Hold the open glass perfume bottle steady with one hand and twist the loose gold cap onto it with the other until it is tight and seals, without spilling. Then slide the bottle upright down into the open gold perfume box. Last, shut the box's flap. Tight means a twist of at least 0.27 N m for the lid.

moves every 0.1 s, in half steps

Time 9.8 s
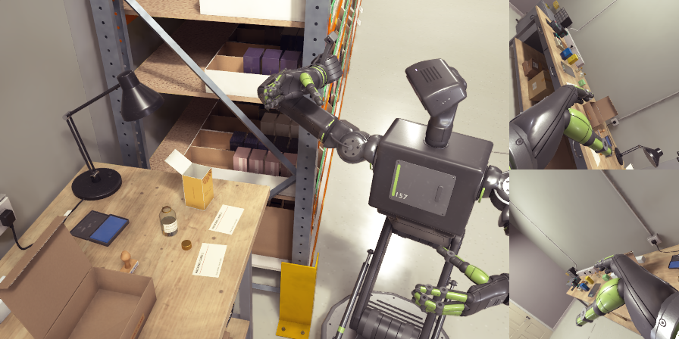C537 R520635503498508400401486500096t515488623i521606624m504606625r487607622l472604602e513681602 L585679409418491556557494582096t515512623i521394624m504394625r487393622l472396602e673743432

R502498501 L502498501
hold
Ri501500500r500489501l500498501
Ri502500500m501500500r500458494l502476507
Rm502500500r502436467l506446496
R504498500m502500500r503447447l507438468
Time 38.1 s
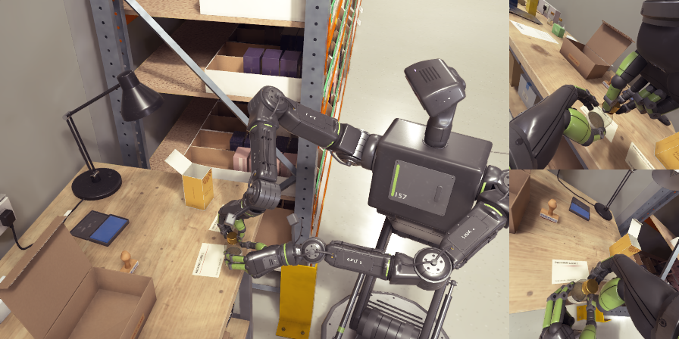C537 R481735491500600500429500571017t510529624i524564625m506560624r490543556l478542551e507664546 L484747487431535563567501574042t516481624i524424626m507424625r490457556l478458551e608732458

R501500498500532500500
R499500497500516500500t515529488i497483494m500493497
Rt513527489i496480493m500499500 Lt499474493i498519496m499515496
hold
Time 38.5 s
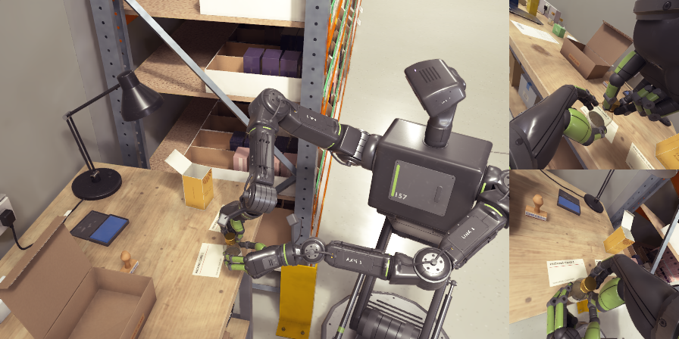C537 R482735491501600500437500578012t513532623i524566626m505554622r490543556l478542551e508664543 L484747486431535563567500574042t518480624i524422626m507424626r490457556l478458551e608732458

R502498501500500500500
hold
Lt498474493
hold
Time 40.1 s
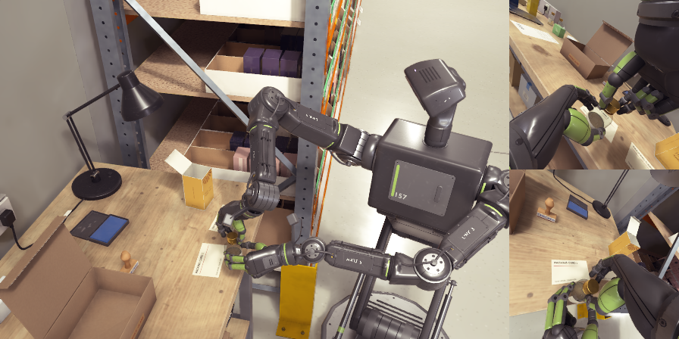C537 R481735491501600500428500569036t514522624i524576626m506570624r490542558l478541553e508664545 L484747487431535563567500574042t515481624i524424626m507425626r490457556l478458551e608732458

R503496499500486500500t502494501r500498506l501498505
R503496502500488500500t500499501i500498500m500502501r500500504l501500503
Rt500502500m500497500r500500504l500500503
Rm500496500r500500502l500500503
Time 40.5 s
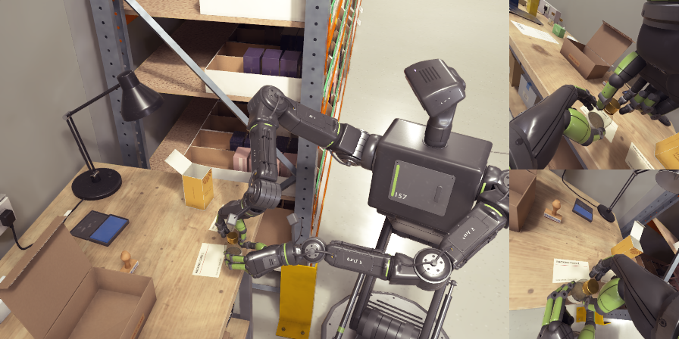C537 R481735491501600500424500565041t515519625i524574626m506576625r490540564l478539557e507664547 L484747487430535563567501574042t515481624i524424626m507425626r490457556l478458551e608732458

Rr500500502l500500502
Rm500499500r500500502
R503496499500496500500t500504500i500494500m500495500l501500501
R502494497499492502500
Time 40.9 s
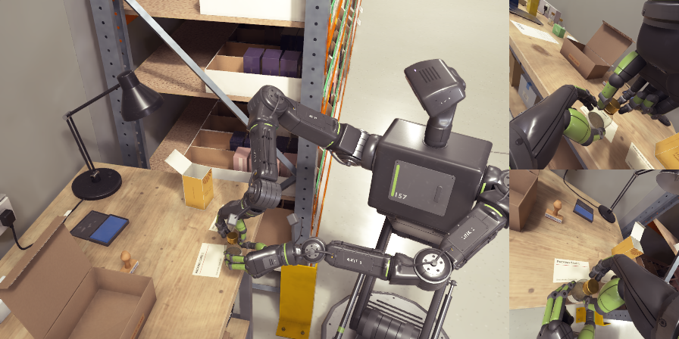C537 R481735491501600500422500563035t515521624i524572626m506572625r490540566l479539559e507664547 L484747487431535563567500574042t515481624i524424626m507425626r490457556l478458551e608732458

R502494497499492502500t500504500i500494500m500495500
Rt500504500i500494500m500495500
R504496500t500504500i500494500m500495500
R504496500500498500500i500494500m500495500
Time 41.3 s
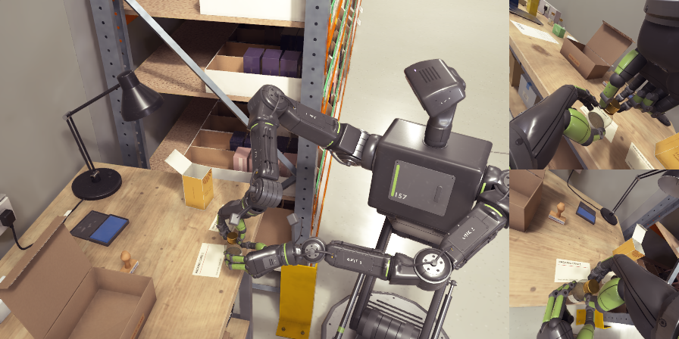C537 R481735490500600500421500561025t516526624i524565626m506566625r490540566l479539560e507664547 L484747487431535563567500574042t515481624i524424626m507425626r490457556l478458551e608732458

Rt499504500i500499499m500495500
Rt500505499i499495499m500498499
Rt501519494i498489496m500492496r500500498l500500498 Lt501472492i498516496
Rt503527490i497484495m500488494r500500497
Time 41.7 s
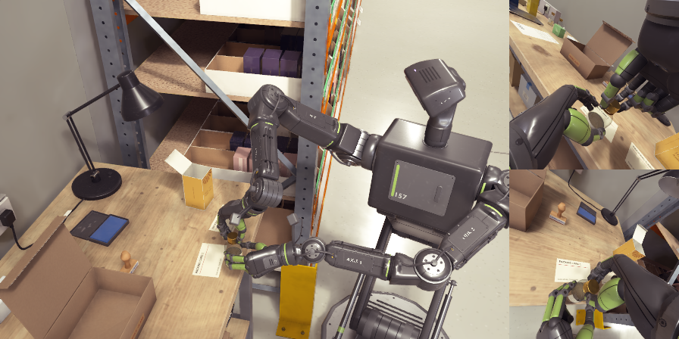C537 R481735490500600500420500560021t515528624i524564626m506565625r490540565l479539559e507664548 L484747487431535563567500574042t515481624i524424625m507425625r490457556l478458551e608732458

Rl501500497
Ri497484495m499487495r500500497l501500497
Rr500500497
Ri498484495r500500497l500500498
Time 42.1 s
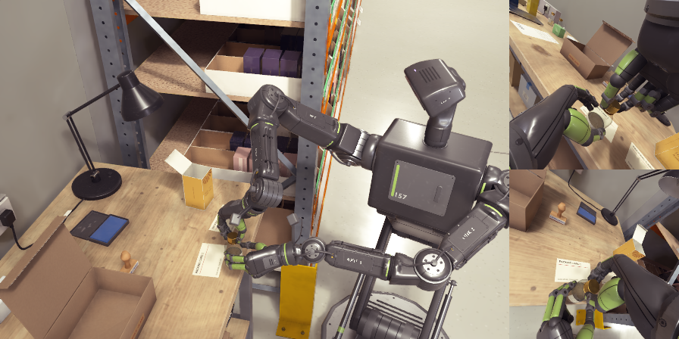C537 R481735490500600500420500560020t515528624i524564626m505565625r490540562l479539555e507664548 L484747487431535563567500574042t515482624i524425625m507425625r490457556l478458551e608732458

Rr500500497l500500498
R503494502
Rt502525491r500501497l500501498
Rt502527490i497483494l500501498
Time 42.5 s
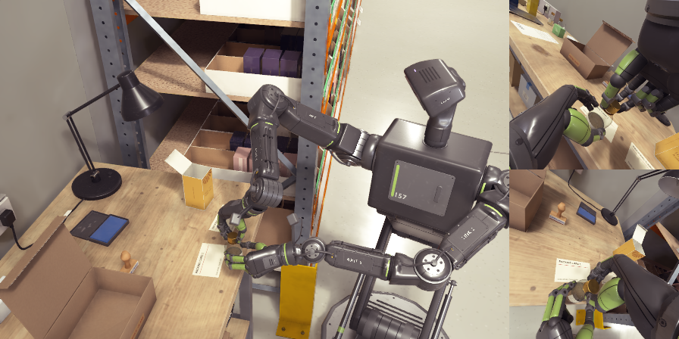C537 R481735490500600500420500560020t516528624i525564626m505564625r490540559l479540554e507663548 L484747487431535563567501574042t515482624i524425625m507425625r490457556l478458551e608732458

R503494499t503530488i496482493m500485494
Rt503532487i496481493m500485493r499501498l500501498
R503494499500502500500t504535485i496479492m500483492
R504496500500514500500l500501499
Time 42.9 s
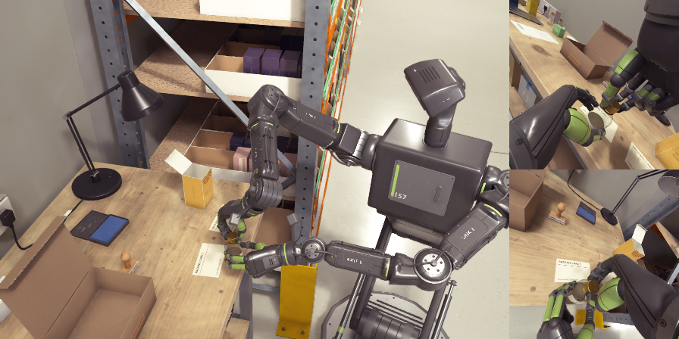C537 R481735490501600500421500562020t515528624i524563626m505564625r490541556l478541551e507663547 L484747487431535563567501574042t515482624i524425625m507425625r490457556l478458551e608732458

R504496500500528500500r500502499
R503496499500536500500
R502496501500536500500 Lt502471492
R503496502500524500500
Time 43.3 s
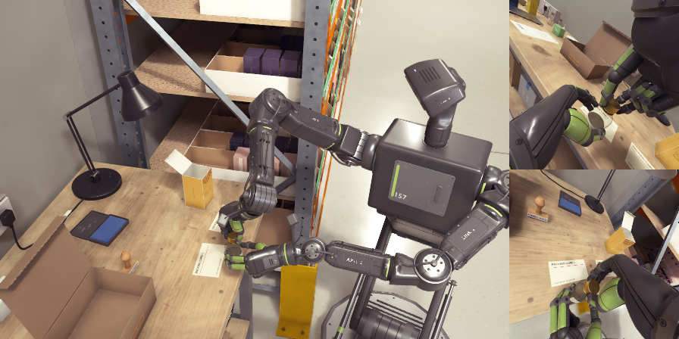C537 R481735490500600500439500579020t512528624i524562626m505564625r490543556l478542551e508664542 L485747487431535563567501574042t515482624i524425625m507425625r490457556l478458551e608732458

R503496502
Rt508536484i497481493
hold
R504496500500502500500
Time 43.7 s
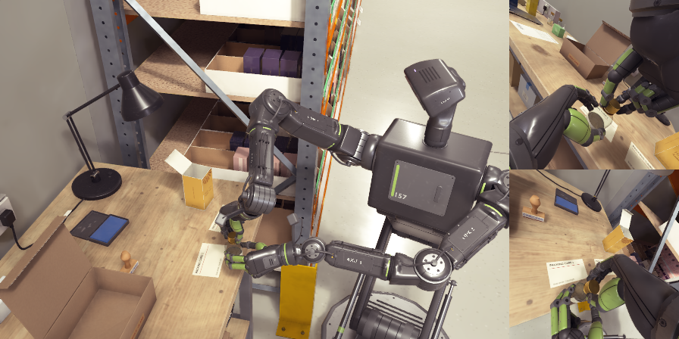C537 R481735490500600500440500580019t512528624i526562626m506565625r490543556l478542551e508664541 L485747487431535563567501574042t515482624i524425625m507425625r490457556l478458551e608732458

R503496499500512500500
R503496499500522500500t509536484i495481492m500482492
R502496501500526500500
R503496502500526500500
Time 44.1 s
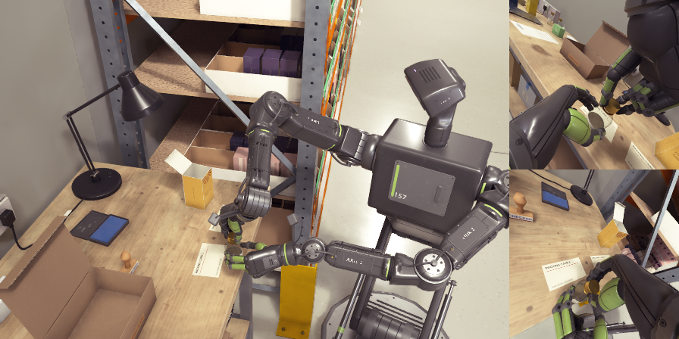C537 R481735490500600500452500588019t510529624i526561625m508565625r490543556l478542551e509664539 L485747487431535563568501574042t515482624i524425625m507425625r490457556l478458551e608732458

R503496502500518500500t512536484m498481491
Lt503471492i498515497
Rt515536484
hold
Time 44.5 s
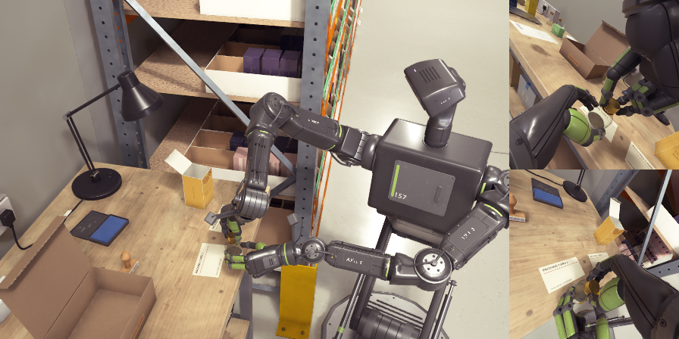C537 R481735490500600500457500590019t510529624i526561625m507566625r490543556l478542551e509664538 L485747487431535563568501574042t515482624i524425625m507425626r490457556l478458551e608732458

R504496500500504500500t516536483m498480490
R503496499500516500500
R503496499500526500500
R503496502500522500500
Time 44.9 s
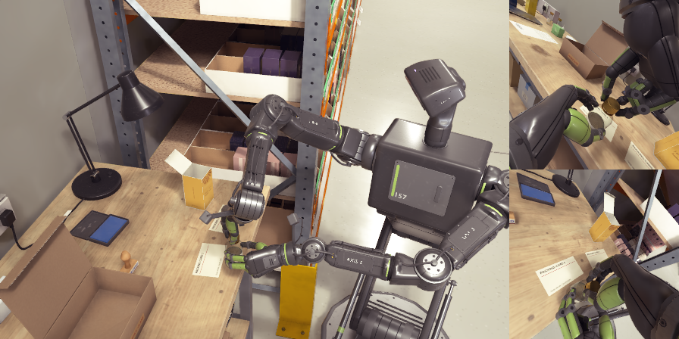C537 R481735490500600500468500595009t526536622i525556624m504564624r490543556l478542551e509665536 L485747487431535563568501574042t514482624i524425625m507426625r490457556l478458551e608732458

Rt503532486
Rt493517492i497490496m501487495 Lt504471492
Ri497488496
Ri497487495
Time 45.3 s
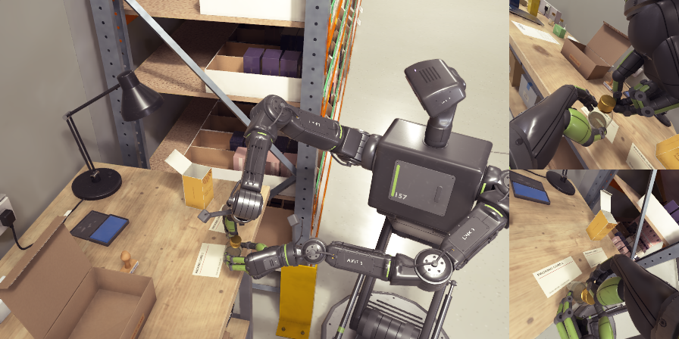C537 R481734490500600500470500595000t526550617i523555624m505550620r490543556l478542551e509665536 L485747486430535563567500574042t518481624i523424625m507426626r490457556l478458551e609733457

R504492498
R504484498m500496498 Lt500472493
R504476498
R503470499500496500500
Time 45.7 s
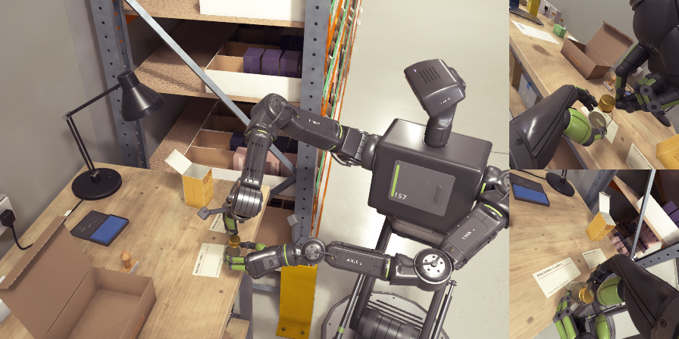C537 R481731490501600500470500595000t525550617i522556624m506550620r490543556l478542551e510664536 L484747486430535563567500574041t518481624i523424625m507426626r490457556l478458551e609733458

R503470499500478500500 Lt498472493i499517497
R503478499499466502500t495517491i497481492m500494498e498494522
R504490500499478502500
R502496501500492500500t490490507i500497501m501507508r500497510l501498509
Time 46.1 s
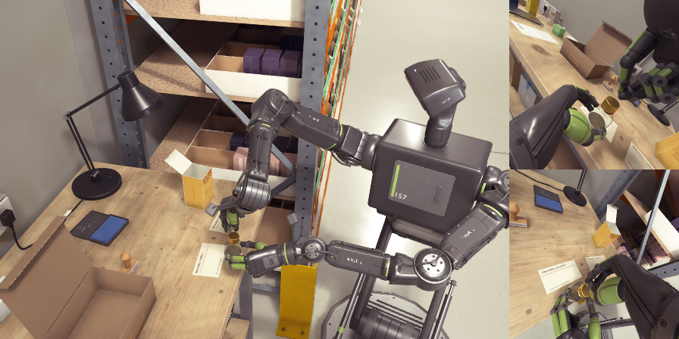C537 R482728490500600500455500589000t523550618i529555625m506543617r490543556l478541551e510663539 L485747487431535563567501574041t516482624i524425625m507426625r490457556l478458551e608733458

Ri496495500m501507508
Rt495491506
Rt497496503i498496499
Rt498498501i498495499m500501501r500501499l500500499 L503498502500500500500
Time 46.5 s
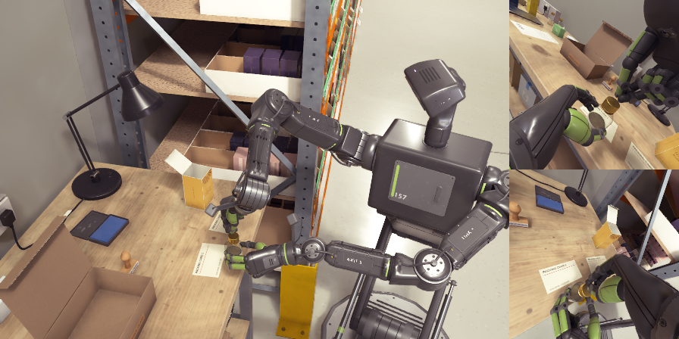C537 R481728490500600500454500589000t518546623i525554626m506548624r490540566l479539560e510663539 L484747487431535563567501574041t516482624i524425625m507426625r490457556l478458551e608733458

Rt498499500i498494498r500500497l500500497
Ri498494498r500500497
Ri499495498m500502501r500500497l500500497 L503498499t500470492i499514497
Rr500501498
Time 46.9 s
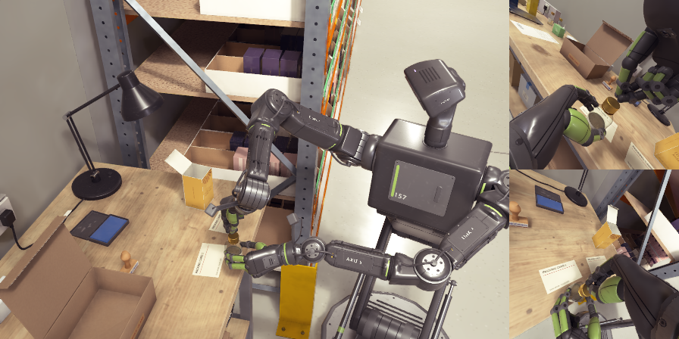C537 R481728490500600500455500589000t517546623i525553626m506547624r490540562l479539556e510663539 L484747487431535563567500574041t515482624i524425625m507426625r490457556l478458551e608732458

R503498499500496500500t498498500i499496499m500503501 Lt501466490i499516496m499514495
R503498499499486502500t498492501i500503500m500509502r500500501l500500501 L502500501t501467490
R503498502499476502500t498481502i500512501m500520503r500500502 L502502501t502463488i498518496m499516495
R503498502499472502500t498475502i500519500m500525503r500499503l500500503 L502504504m499516495
